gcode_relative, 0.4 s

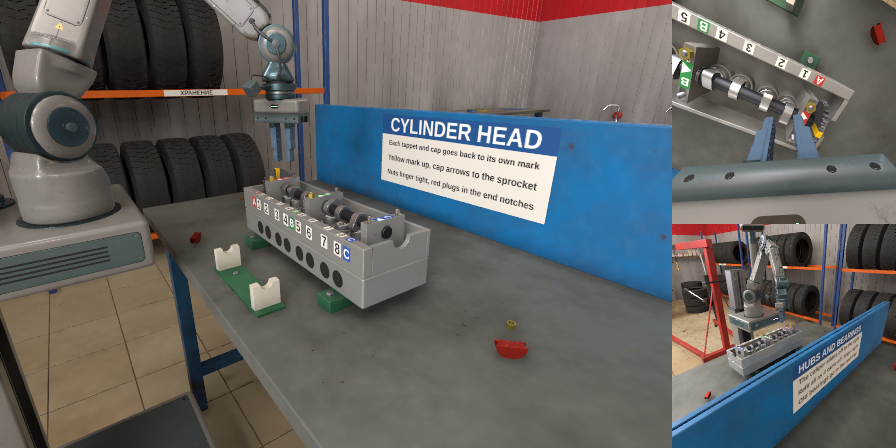R 470 -80 1010, 1 0 -100, -49 87 0, 21. Base. Camera 78 -841 1156, 54 77 -34, 82 -57 -1

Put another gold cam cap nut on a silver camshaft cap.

G91 G1 X11.8 Y93.8 Z-13.9 A0.0 B0.3 C29.6 S21.1
